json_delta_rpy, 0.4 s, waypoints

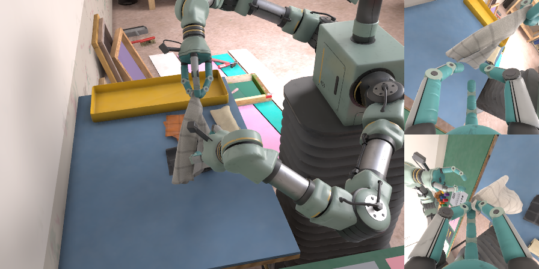R 525 113 374, 7 74 -67, -14 -66 -74, 0, tips 0 -7 147, 8 6 149, -5 2 148. L 522 255 291, 20 -77 -60, -25 -64 73, 35, tips 0 25 147, 22 -13 147, -22 -13 147. Base. Camera 609 1028 961, -8 -78 -62, -99 14 -5

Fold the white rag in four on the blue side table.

{"right": {"position": {"x": -4.6, "y": 3.5, "z": 25.1}, "rotation": {"roll": -12.3, "pitch": -7.9, "yaw": -4.3}, "grip": 0.11, "thumb": {"thumb_x": 0.0, "thumb_y": 16.8, "thumb_z": -10.1}, "index": {"index_x": -25.5, "index_y": -15.1, "index_z": -17.8}, "middle": {"middle_x": 21.4, "middle_y": -11.1, "middle_z": -16.5}}, "left": {"position": {"x": -13.7, "y": 9.1, "z": -60.9}, "rotation": {"roll": -3.0, "pitch": -4.1, "yaw": 1.8}, "thumb": {"thumb_x": 0.0, "thumb_y": 0.0, "thumb_z": 0.1}, "index": {"index_x": -0.1, "index_y": 0.1, "index_z": 0.0}, "middle": {"middle_x": -0.6, "middle_y": -0.2, "middle_z": -0.6}}}
